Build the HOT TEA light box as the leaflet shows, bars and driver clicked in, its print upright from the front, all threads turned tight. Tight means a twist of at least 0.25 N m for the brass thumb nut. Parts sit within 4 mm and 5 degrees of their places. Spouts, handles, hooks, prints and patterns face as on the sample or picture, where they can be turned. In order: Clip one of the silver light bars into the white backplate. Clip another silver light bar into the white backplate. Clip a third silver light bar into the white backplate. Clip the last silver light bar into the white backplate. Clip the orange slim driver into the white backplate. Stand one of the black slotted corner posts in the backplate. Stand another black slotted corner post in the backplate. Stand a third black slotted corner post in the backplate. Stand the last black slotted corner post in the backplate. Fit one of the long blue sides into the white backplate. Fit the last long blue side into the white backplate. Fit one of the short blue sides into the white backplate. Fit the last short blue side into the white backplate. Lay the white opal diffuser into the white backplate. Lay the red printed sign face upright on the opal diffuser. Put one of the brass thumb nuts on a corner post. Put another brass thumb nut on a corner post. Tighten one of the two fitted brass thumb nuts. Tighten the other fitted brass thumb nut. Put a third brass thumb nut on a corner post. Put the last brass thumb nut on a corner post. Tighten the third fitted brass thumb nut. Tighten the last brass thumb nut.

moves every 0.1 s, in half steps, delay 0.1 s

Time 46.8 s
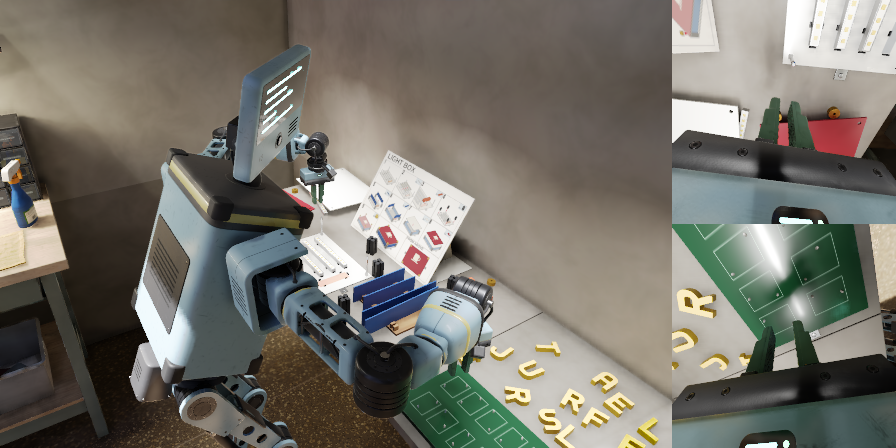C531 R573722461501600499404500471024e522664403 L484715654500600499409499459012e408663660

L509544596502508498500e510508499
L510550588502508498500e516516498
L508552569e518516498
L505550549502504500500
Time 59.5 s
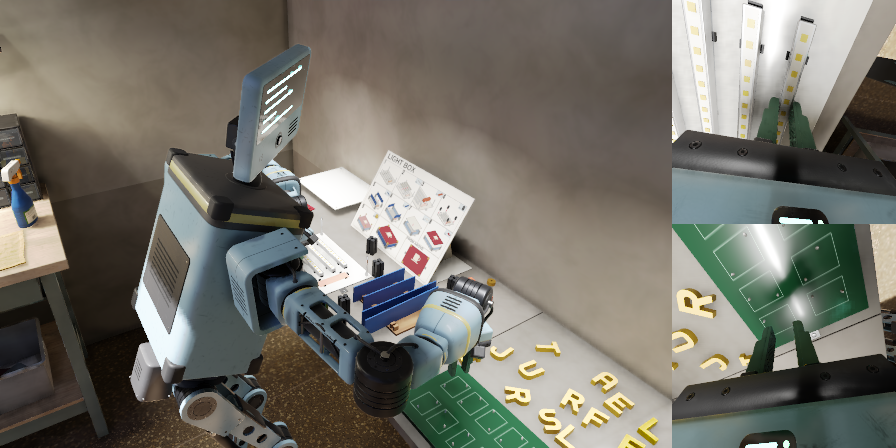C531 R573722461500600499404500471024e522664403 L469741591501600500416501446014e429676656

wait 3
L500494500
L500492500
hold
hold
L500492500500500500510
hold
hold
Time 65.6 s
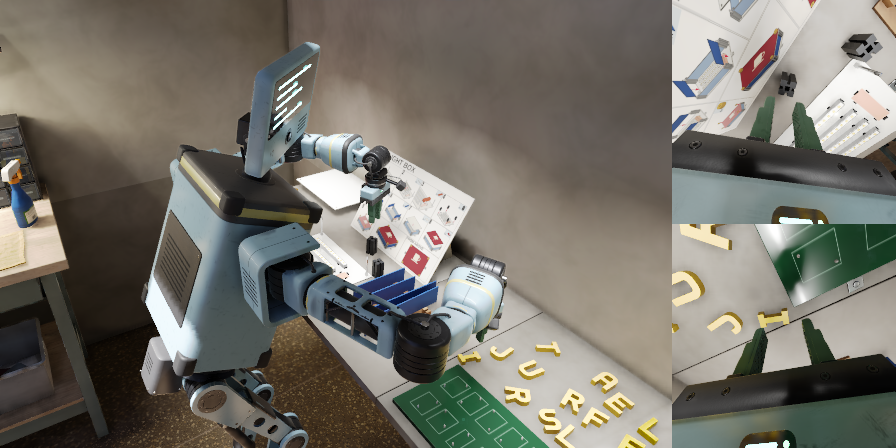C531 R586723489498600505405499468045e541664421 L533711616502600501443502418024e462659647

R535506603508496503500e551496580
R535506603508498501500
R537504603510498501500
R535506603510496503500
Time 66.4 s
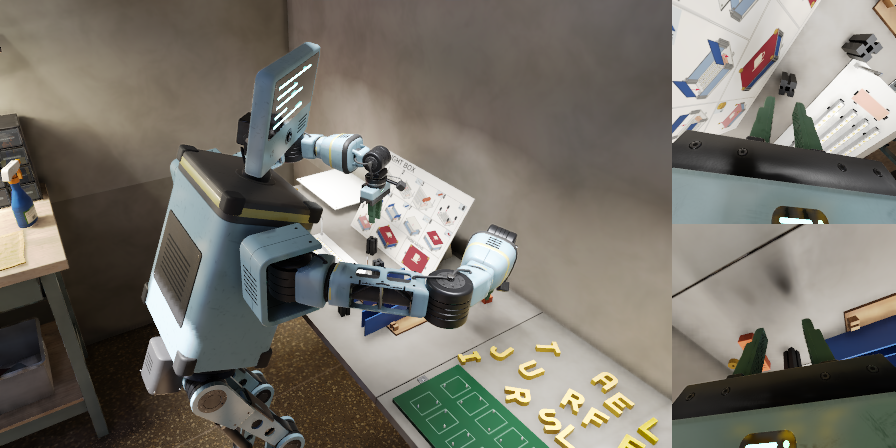C531 R601726534493598517407499463045e560666459 L533711616502600501443502418024e462659647

R535508601508496501500
R532512594508496501500
R528514576506498501500
R520516557504498500500
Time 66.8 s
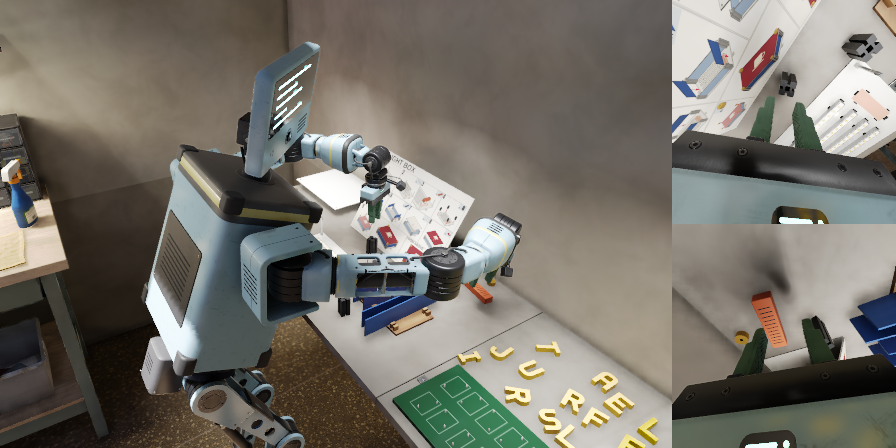C531 R608728555490597522408500461045e561668484 L533711616502600501443502418024e462659647

R513518532
R507514513502500498500
R504508502
hold
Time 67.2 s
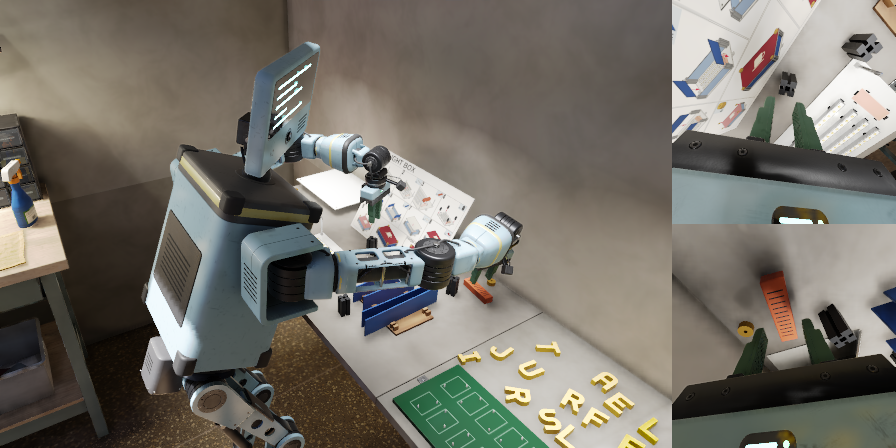C531 R610731561490597523408500460045e558671497 L533711616502600501443502418024e462659647

hold
hold
R500506502
R500512504
R497524506
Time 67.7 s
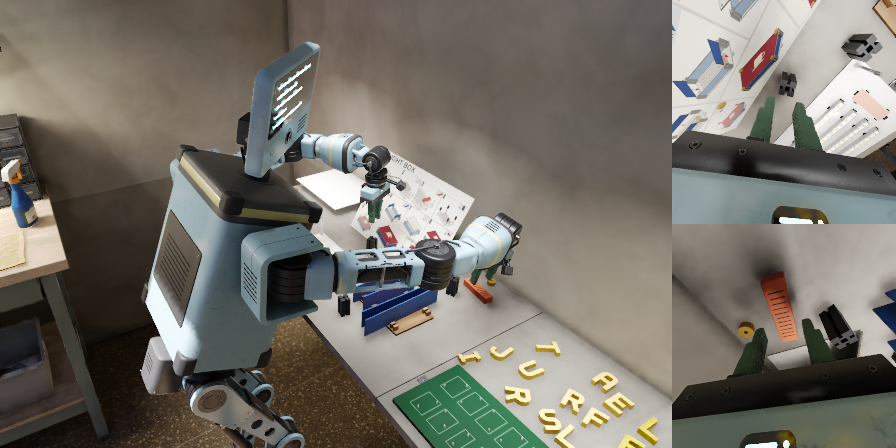C531 R610731561491597523408501460045e558671497 L533711616502600501443502418024e462659647

R497532506500498502500
R498538504
R500536502500500500500
R500530498
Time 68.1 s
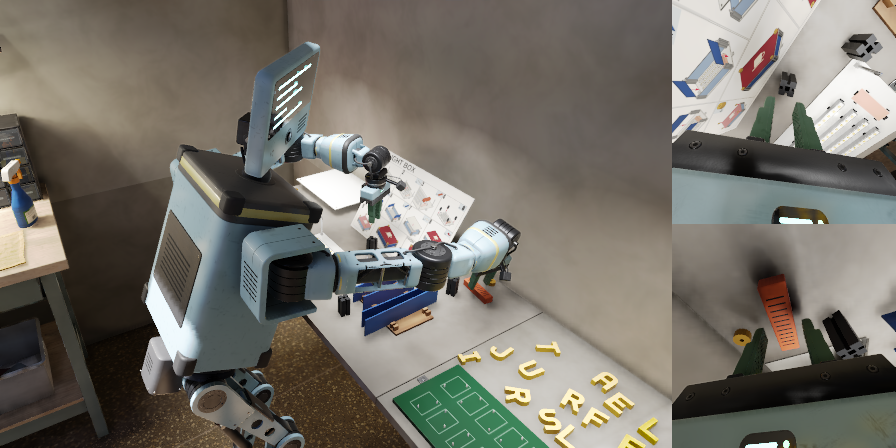C531 R610738562489597523409500459045e557675500 L533711616502600501443502418024e462659647

R500518500
hold
R500502502
R500500500500500500460
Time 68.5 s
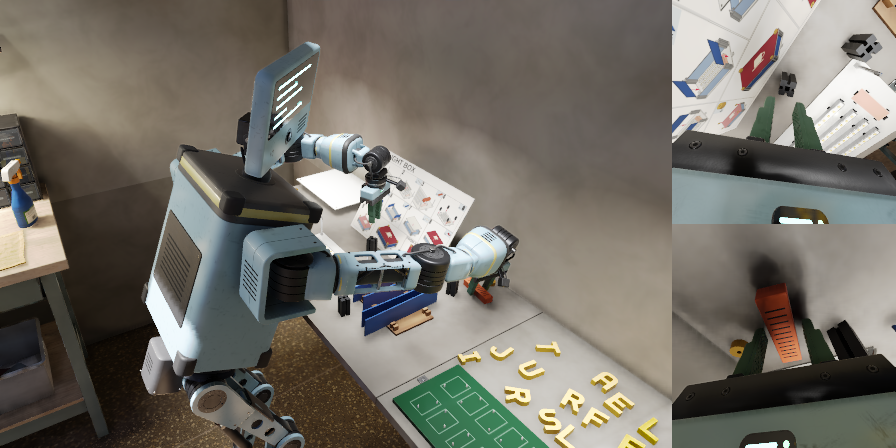C531 R610742562490597523408500460045e556677501 L533711616502600501443502418024e462659647

R500500500500500500460
R500500500500500500460
R500500500
hold
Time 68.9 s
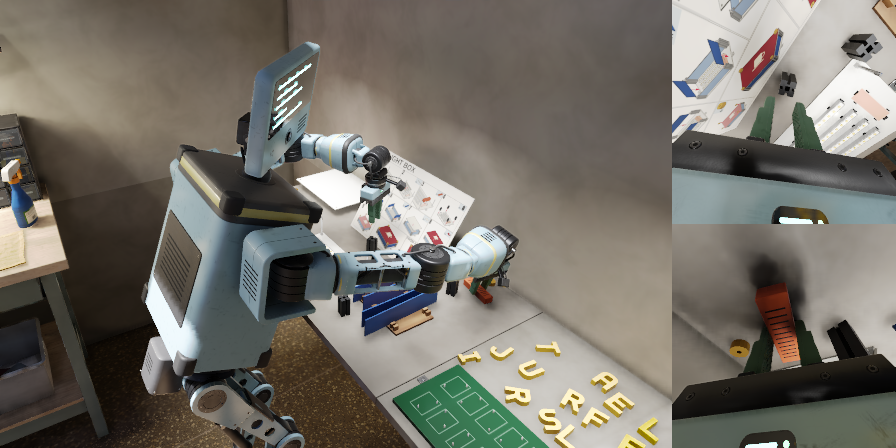C531 R610742562490597523408500460028e556677501 L533711616502600501443502418024e462659647

hold
R500490500
R500474500
R500448500
R496430498500502500500e513458471
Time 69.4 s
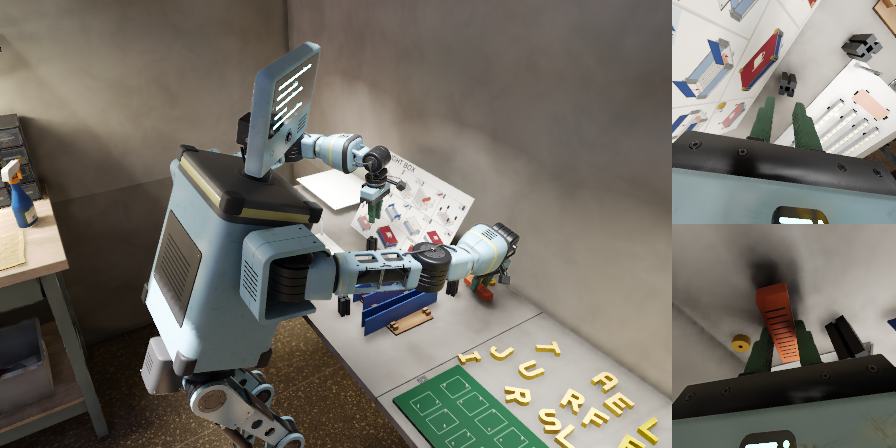C531 R610738562490597523409500460028e557676500 L533711616502600501443502418024e462659647

R483424488498506500500
R464434480498512502500
R449456472498516502500
R439478467498520500500
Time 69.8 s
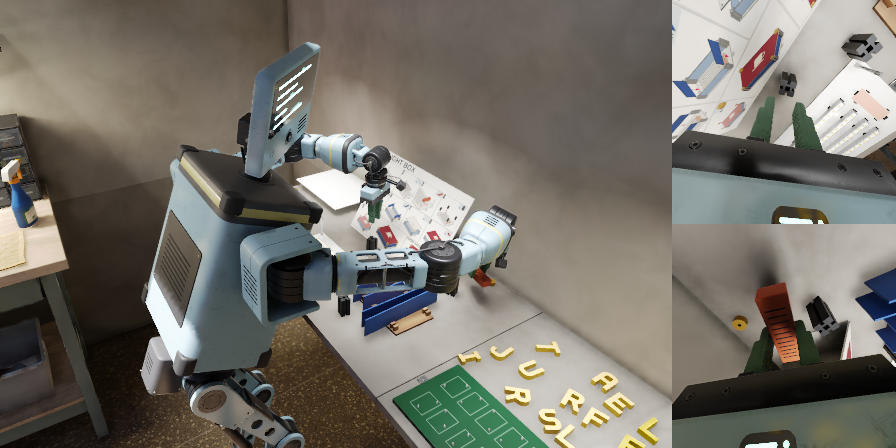C531 R605724559492597523406500466028e560667489 L533711616502600501443502418024e462659648

R428492464496524500500e504484412
R414494462496530502500e499482417
R403496465496532502500e495486423
R397500468498534502500e493490435
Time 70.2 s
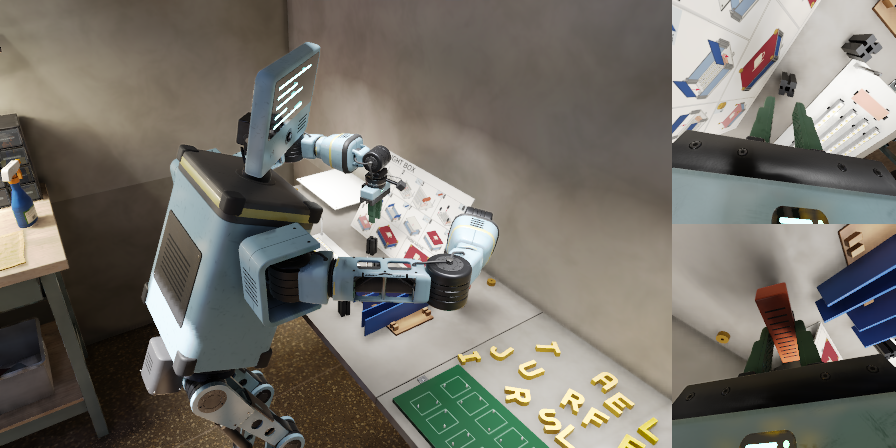C531 R589722551496598522401500485028e561664470 L533711616502600501443502418024e462659647

R392500474498538502500
R391498482498540500500
R394498490496538500500
R394500498498538500500
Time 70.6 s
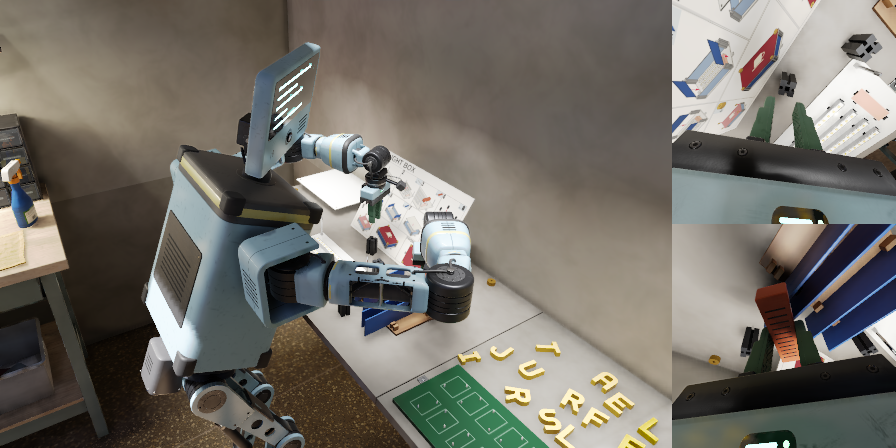C531 R566721547503598521401500512028e560662459 L533711616502600501443502418024e462659648

R395500506498540500500e503490523
R396498514500540500500e505488545
R397496524500538500500e509490563
R398500531500538500500e509496582
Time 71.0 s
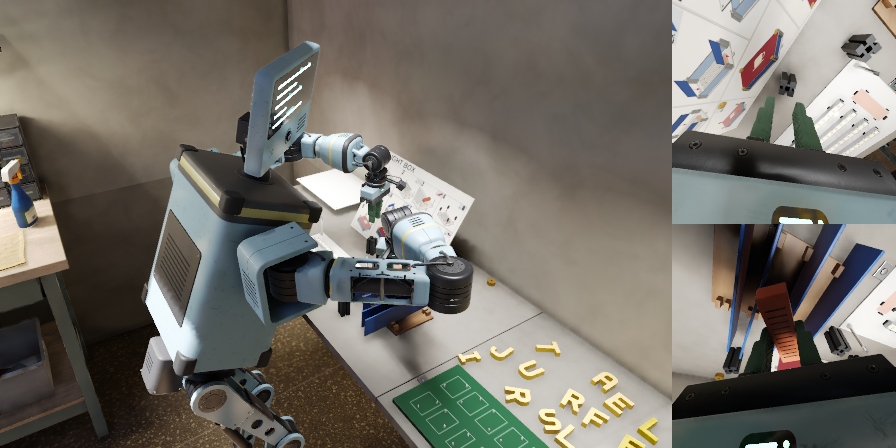C531 R543721548509598518408501540028e560660463 L533711616502600501443502418024e462659647

R401498539502540498500e503496601
R404496549504540498500e493496616
R405498554504538498500e484498625
R409498560504536498500
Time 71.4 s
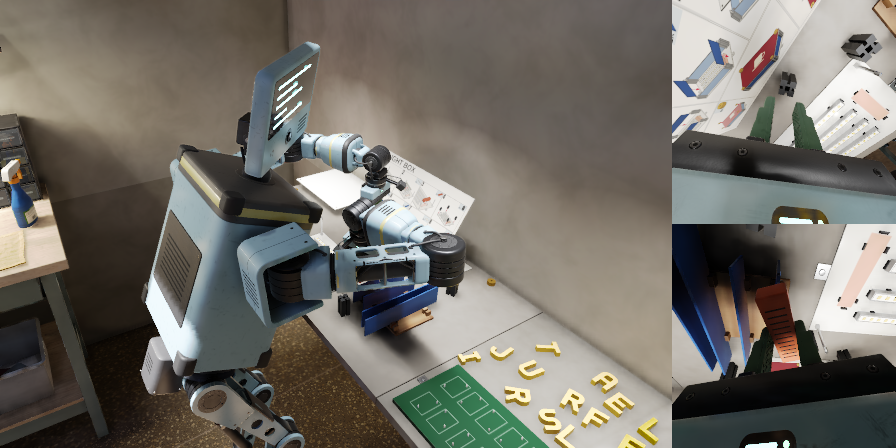C531 R522720557515598516423501564028e561659484 L533711616502600501443502418024e462659647

R414500563504534498500
R423502562504532498500
R436510553504526498500
R453524541504518498500
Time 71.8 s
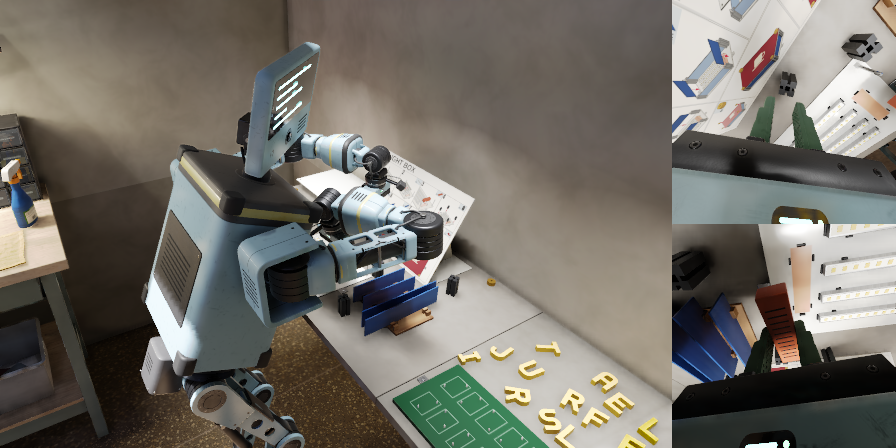C531 R504721571520597514441500581028e554660510 L533711616502600501443502418024e462659647

R473536525502512500500e477518540
R491546511e488520519
R498550504
R500548500
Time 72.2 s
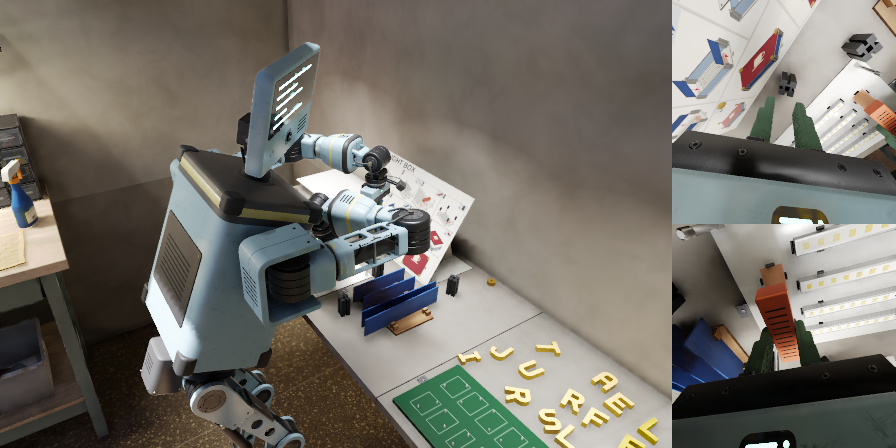C531 R499729575522597514447500585028e548664521 L533711616502600501443502418024e462659647

R500540500
R500526500
R500514498
R500506498
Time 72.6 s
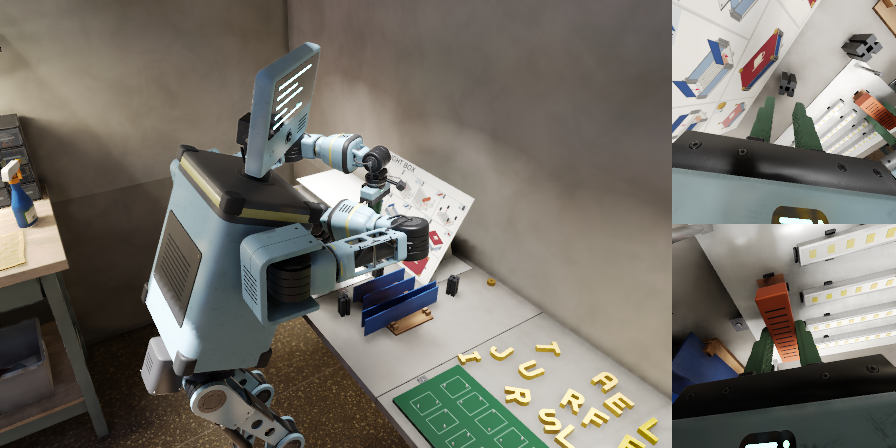C531 R499736575521597514447500585028e548669521 L533711616502600501443502418024e462659647

hold
hold
R500504500
R500510500500500498500
R500514500
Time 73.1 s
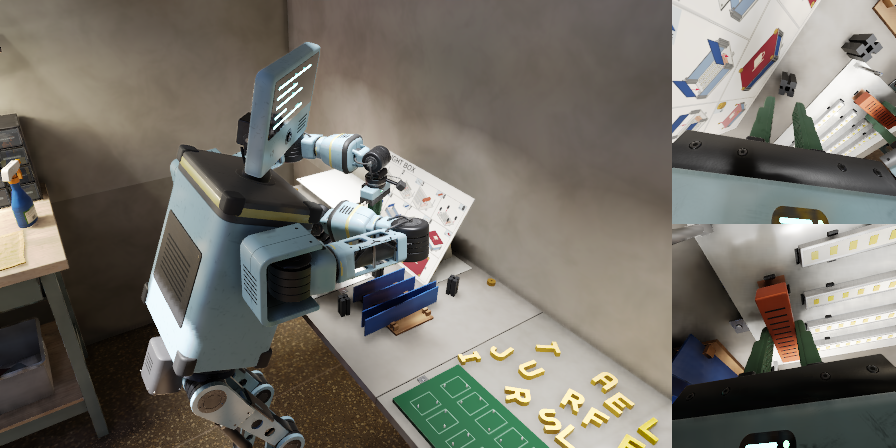C531 R499737575521597514447500585028e548670521 L533711616502600501443502418024e462659647

R500518498
R500522498498500500500
R500522500
R500524500
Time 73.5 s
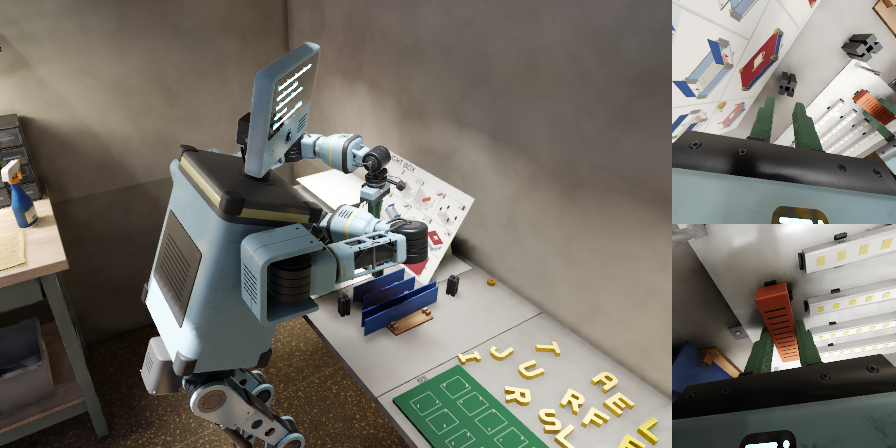C531 R499741575522597514447500585028e547672521 L533711616502600501443502418024e462659647

R500528500
R502530500
R502528500
R500520500
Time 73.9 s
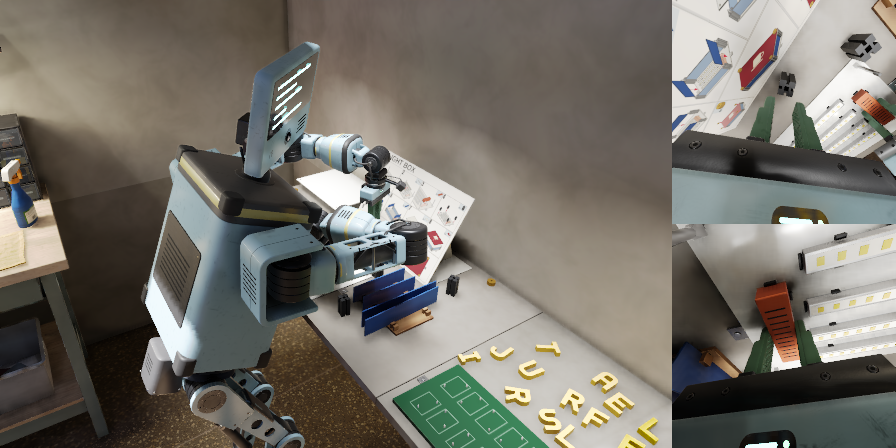C531 R499741575522597514447500585028e547672521 L533711616502600501443502418024e462659647

R500512500
R500504500e498494504
R500498500
R500496500
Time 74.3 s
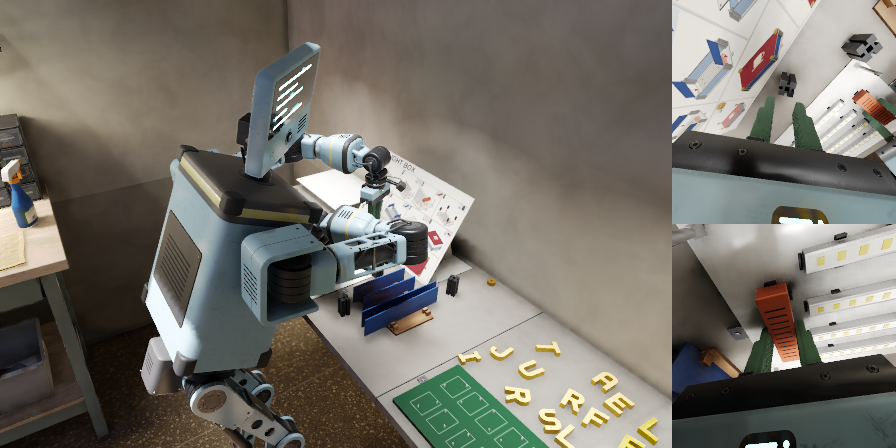C531 R499741575522597514447500585028e547672521 L533711616502600501443502418024e462659647

hold
hold
R500496500500500500510
hold
hold
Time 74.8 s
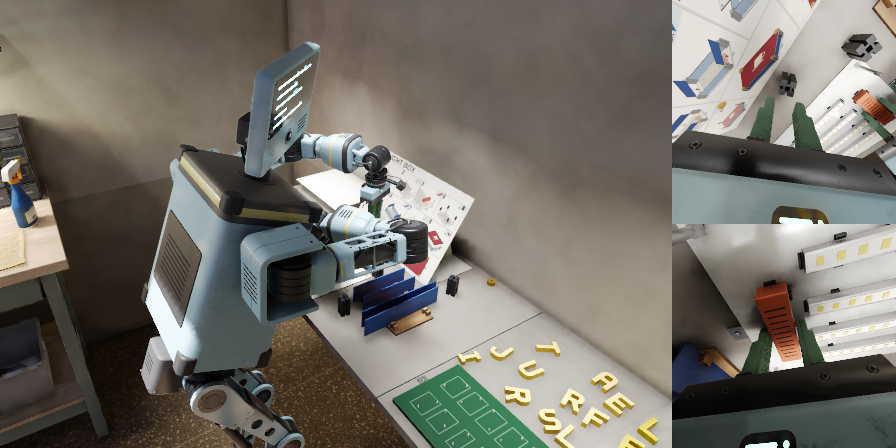C531 R499740575522597514447500585037e547671521 L533711616502600501443502418024e462659647

hold
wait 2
R500496500 L500504500500500500519
R500486500 L498510500
R500474500 L496520498500500502500
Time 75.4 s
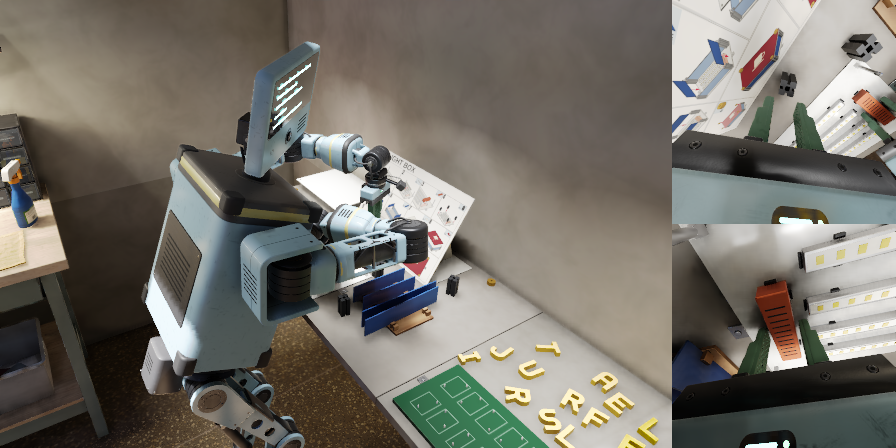C531 R499740575522597514447500585038e547671521 L533711616502600501443502418034e462659647

R500464500 L496530498
R500464500 L496536498498500502500
R500470500 L496538498
R500482500 L496532498
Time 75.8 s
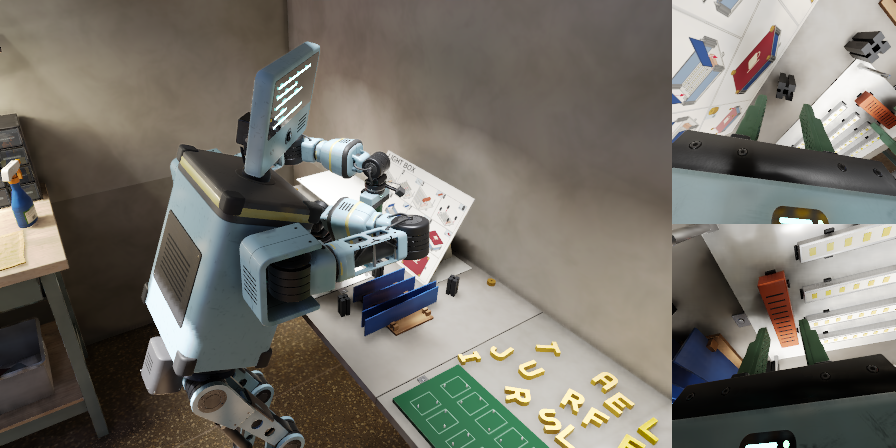C531 R499733575522597514447500585038e548667521 L532717616501600500443500418043e462662648

L498520498
L500510500
hold
L500502500
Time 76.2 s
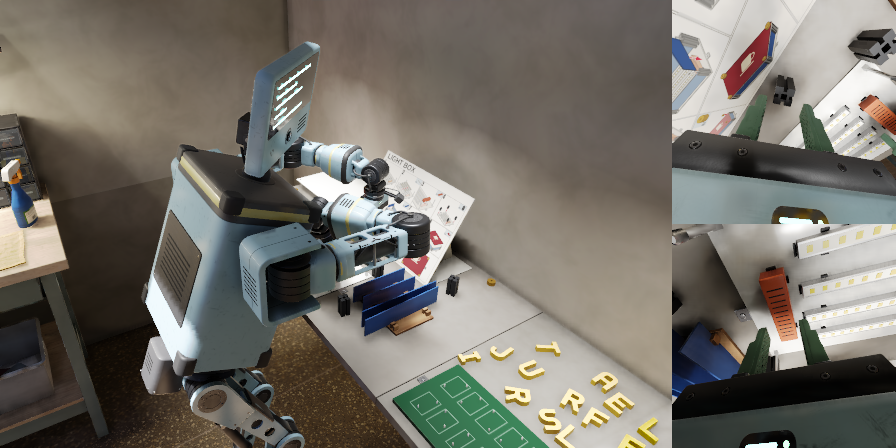C531 R499731575522597514447500585038e548666521 L532721615501600500443500418043e462665648

hold
R500500500
L500502500
L500506500
L500514500
L500522500
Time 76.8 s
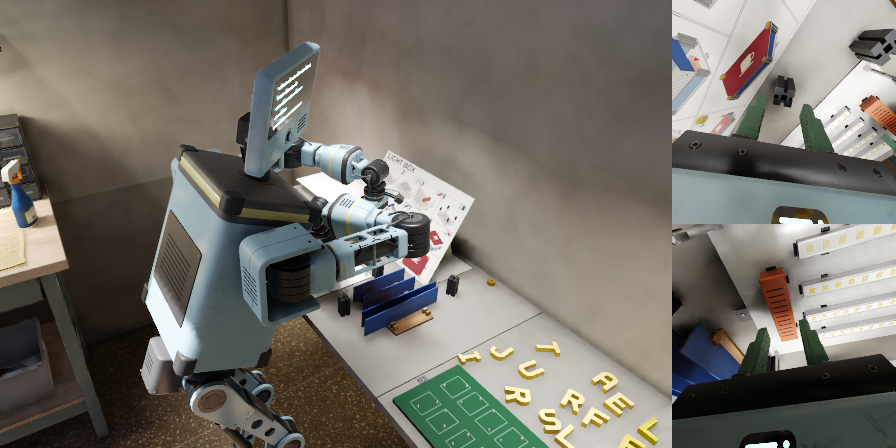C531 R499731575522597514447500585038e548666521 L532722615501600500443500418043e462665648

L500530500
L500536500
L500536500
L500532500
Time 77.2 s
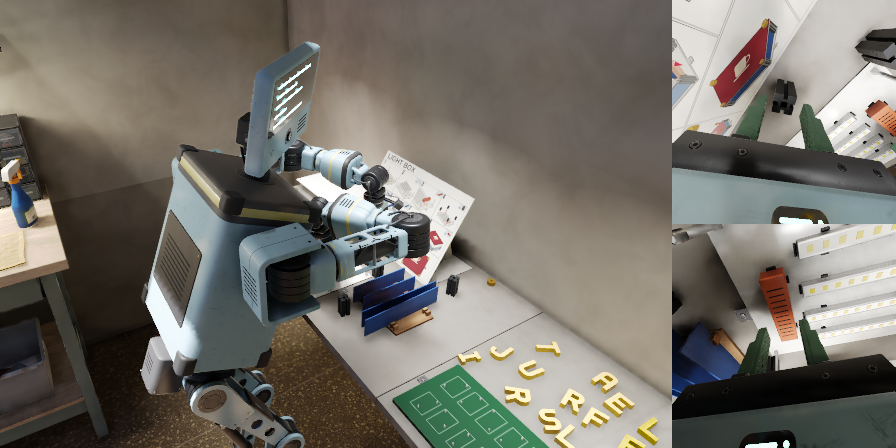C531 R499731575522597514447500585038e548666521 L531728615500600500443500418043e462668647

L500526500
L500518500
L500508500
L500504500
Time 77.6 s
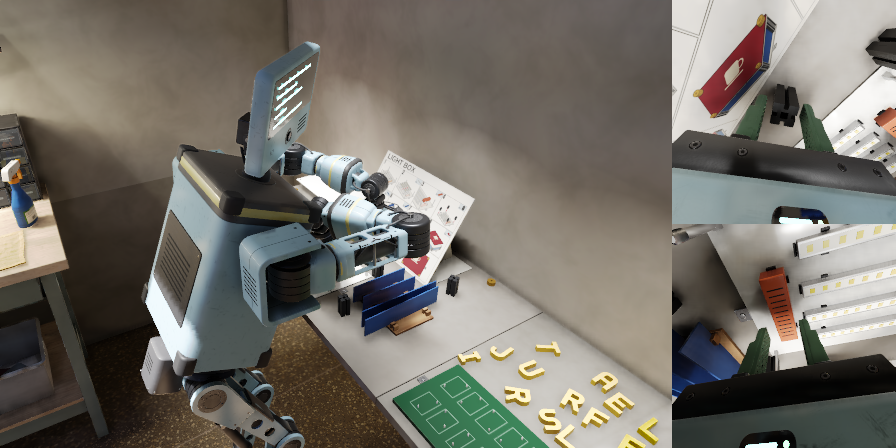C531 R499731575522597514447500585038e548666521 L532734615500600500443500418043e462671647

hold
L500500500500500500460
L500500500500500500460
L500500500500500500464
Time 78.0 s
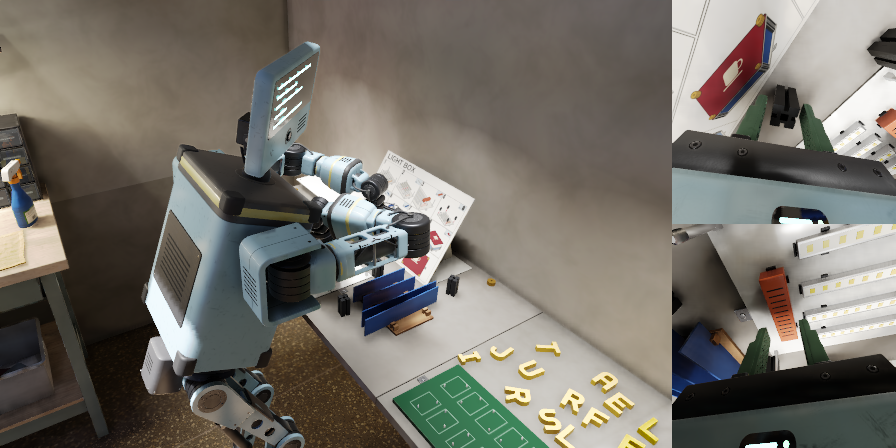C531 R499731575522597514447500585038e548666521 L532734615501600500443500418036e462671647

hold
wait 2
L498490500
L496478504
L483462512500504500500
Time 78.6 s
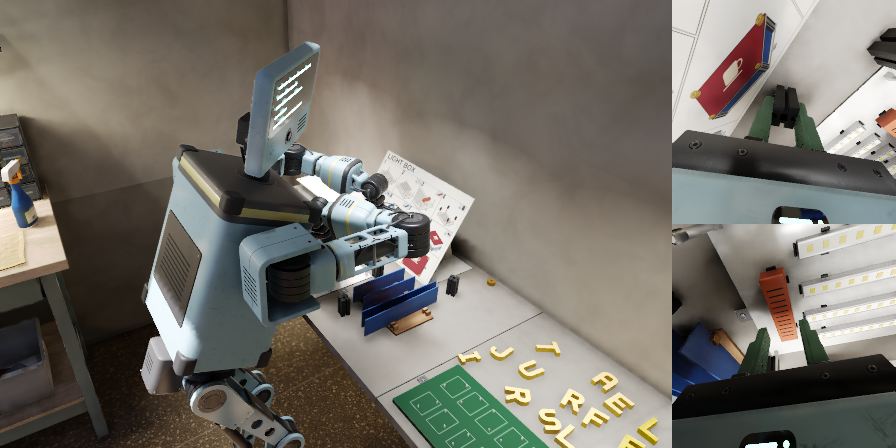C531 R499731575522597514447500585038e548666521 L531734615500600500443500418026e462671647

L465452520500510502500
L444450532500514502500
L429452542500518500500
L418456549500522500500
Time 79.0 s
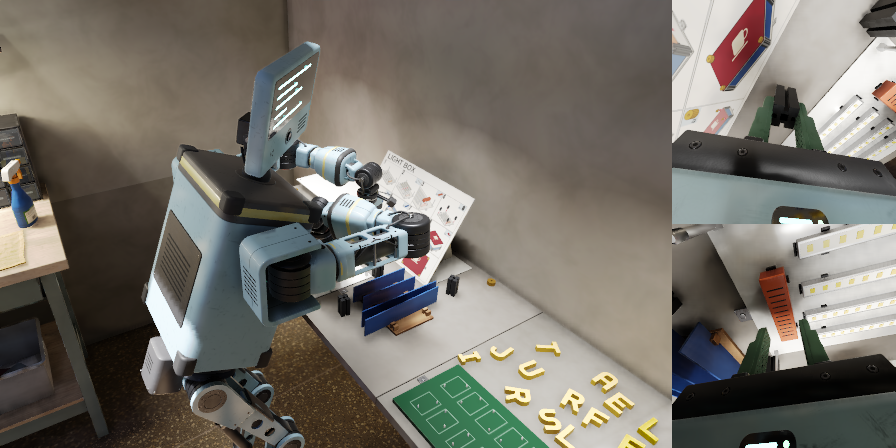C531 R499731575522597514447500585038e548666521 L524725620500600500438500421026e455666652

L412460550500522502500
L412460552500522502500e403478537
L414462551500522502500e404478529
L418466549500522502500
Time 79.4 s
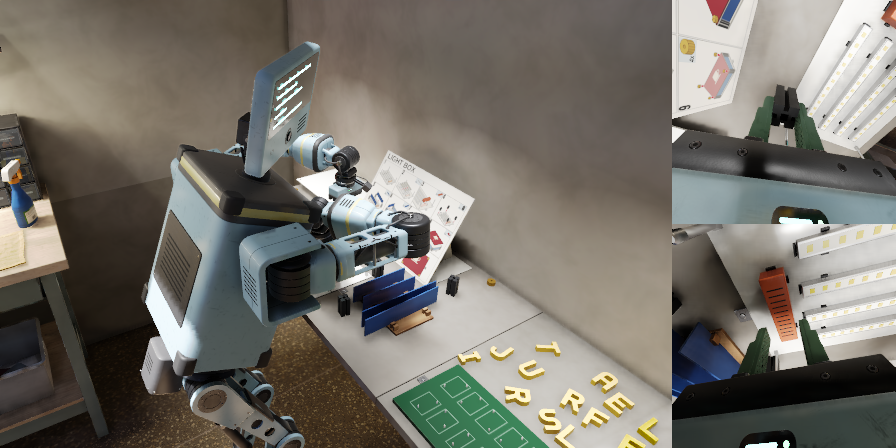C531 R499731575522597514447500585038e548666521 L506716630501600500426501432026e436662662

L425474544500520500500
L442490534500516500500
L461500522500510502500
L481508512
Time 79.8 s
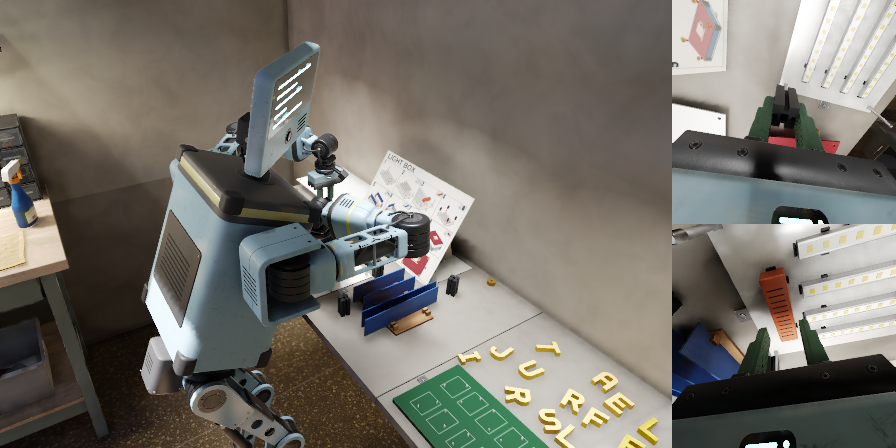C531 R499731575522597514447500585038e548666521 L490710639501600500417501444026e418660665

L493510505500502500500
L500508502
hold
hold
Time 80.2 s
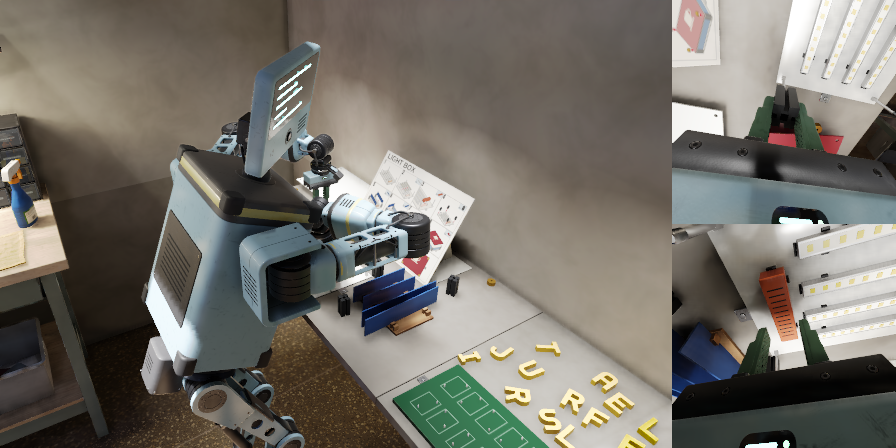C531 R499731575522597514447500585038e548666521 L488712641500600500416500446026e415661665

hold
hold
hold
L502498498
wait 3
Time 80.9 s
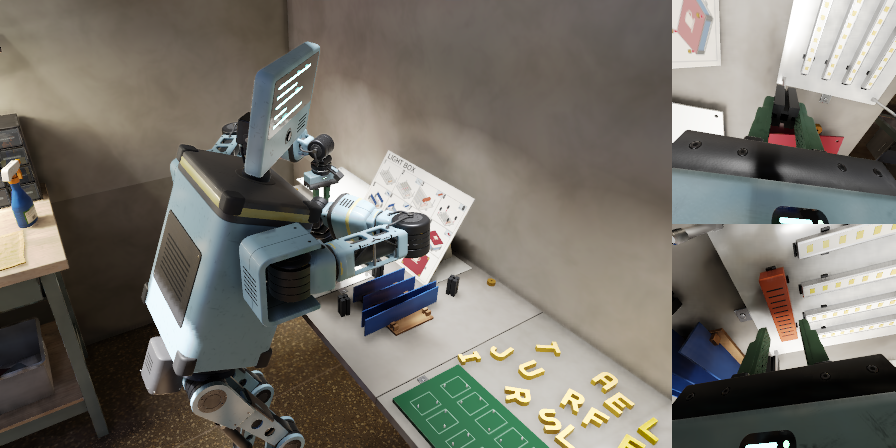C531 R499731575522597514447500585038e548666521 L488712641500600500416500446026e415661665

L500502500
L500506502
L498510502
L498512500
L500514500
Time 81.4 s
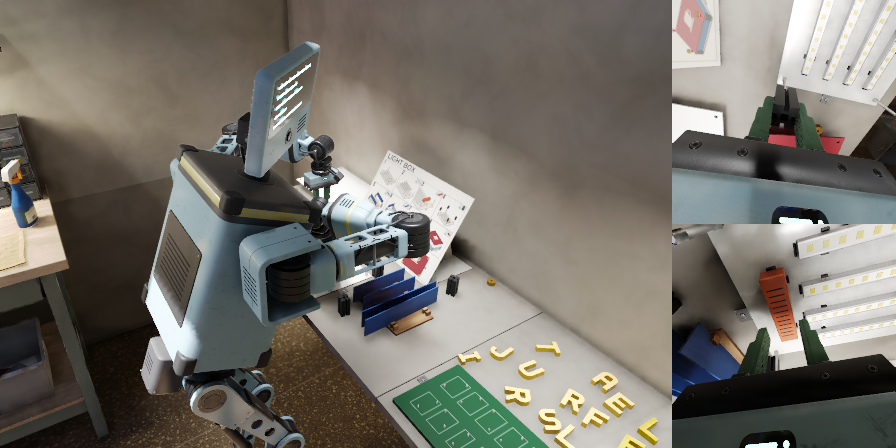C531 R499731575522597514447500585038e548666521 L488713641500600500416500446026e415661665

L500512500
L500510500
L500506500
hold
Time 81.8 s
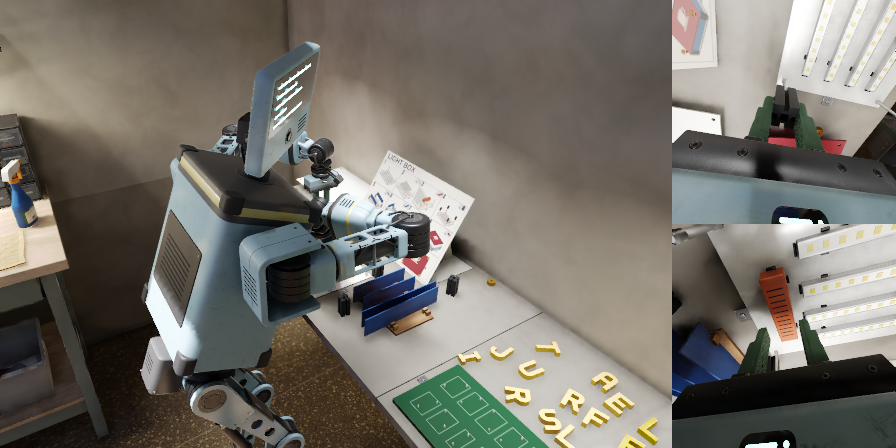C531 R499731575522597514447500585038e548666521 L488716641500600500416500446026e415662665

L500500500
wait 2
L500508500
L500518500
L500534500
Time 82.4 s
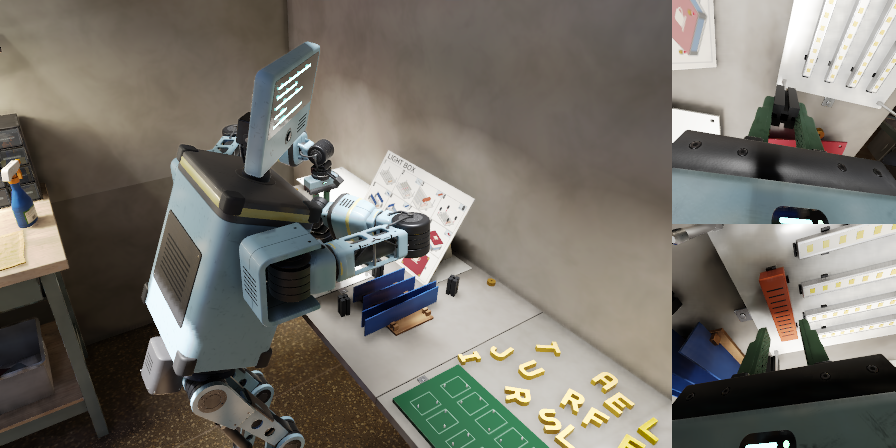C531 R499731575522597514447500585038e548666521 L488717641500600500416500446026e415663665

L500546500
L500552500
L500550500e502512500
L500542500
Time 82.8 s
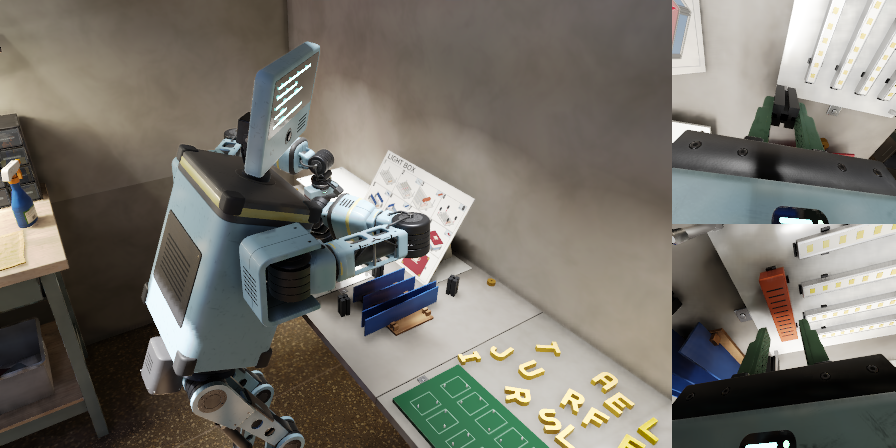C531 R499731575522597514447500585038e548666521 L488727641500600500416500446026e415666665

L500532500
L500520500
L500512500500500500515
L500504500
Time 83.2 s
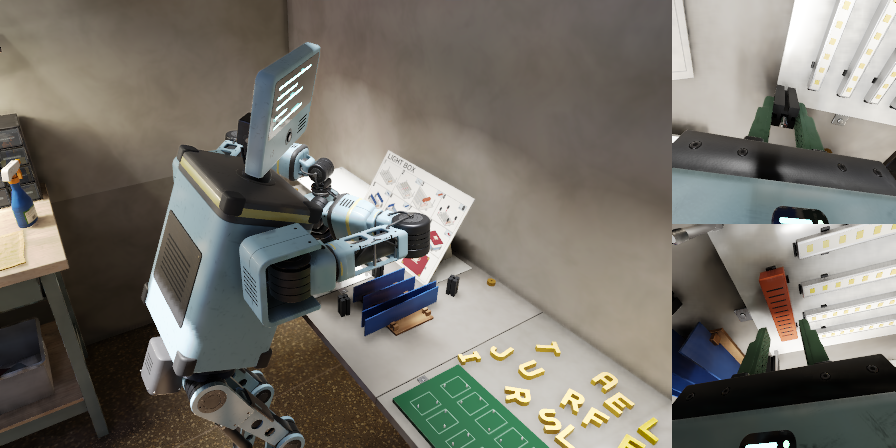C531 R499731575522597514447500585038e548666521 L488733641500600500416500446026e416668665

hold
hold
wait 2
R510496501500500502505 L500490500
R522492504498502504500 L500478500
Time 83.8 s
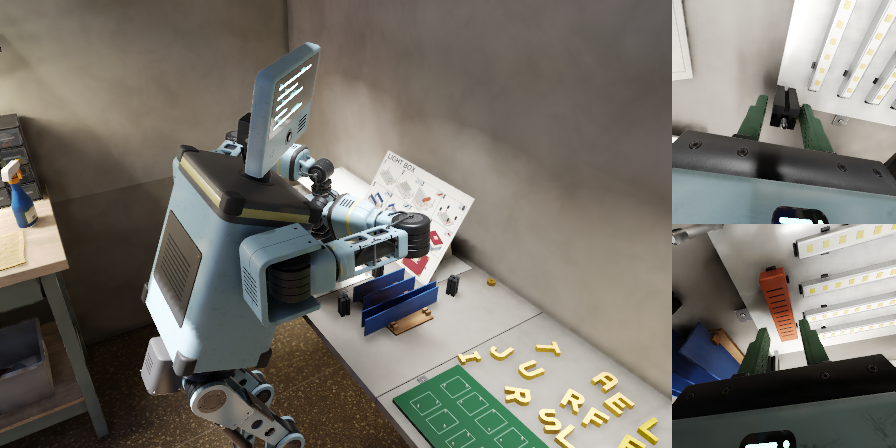C531 R499731575522597514447500585038e548666521 L488733641500600500416500446041e416669665

R543486509495504507500e517486472 L500456500
R561482511495504511500e523484460 L500440500
R579474515492504515500 L500430500
R589472516490506517500 L500434498
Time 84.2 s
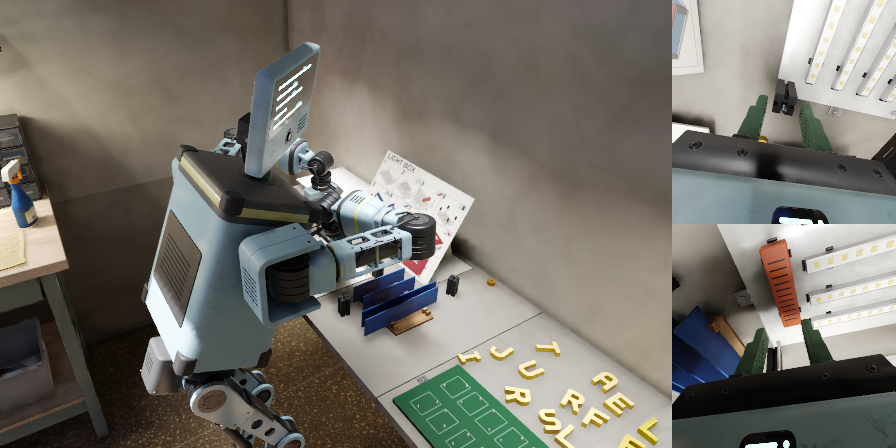C531 R508728577517598511449500586043e551664515 L488725641501600500416501446041e415665665

R592470519490506517500 L502448500
R587476516490506517500 L502470500
R571486512492504513500 L500488500
R551498510495504509500
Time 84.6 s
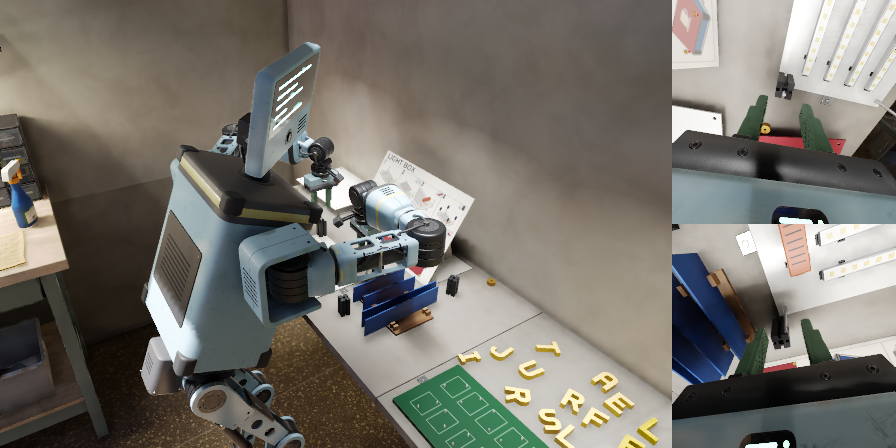C531 R527722580505600503452500588043e555663508 L488714641501600500416501446041e415662665

R530506505
R516508504
R504506500500500500500
hold
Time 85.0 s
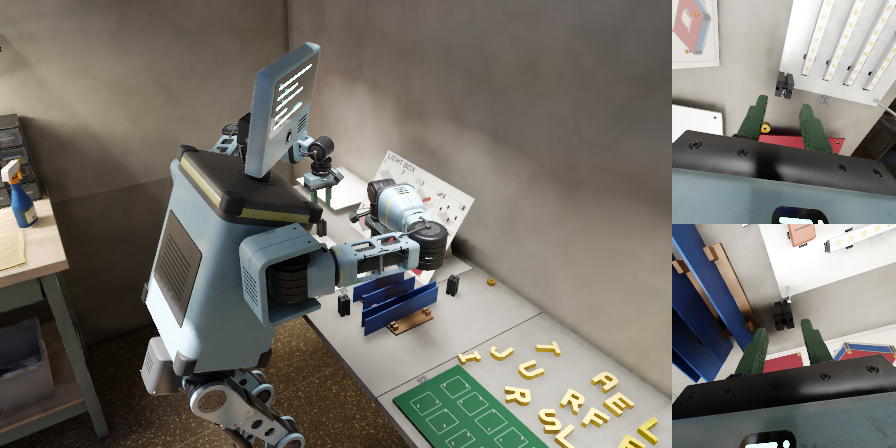C531 R535723581500600500454500589043e555665507 L488713641500600500416500446041e415662665

hold
R500500500
R500502500
R500506500
R500514500
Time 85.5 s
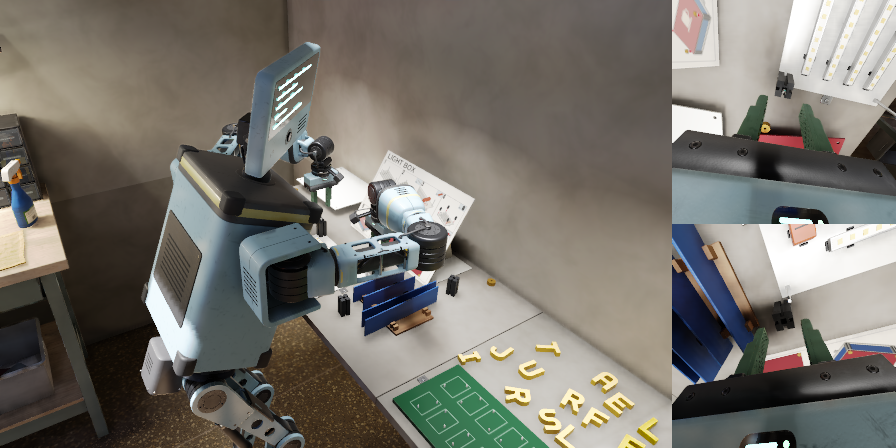C531 R535723581500600500454500589043e555665507 L488713641500600500416500446041e415662665

R500528500e500506500
R500538500
R500540500
R500540500 L500498500
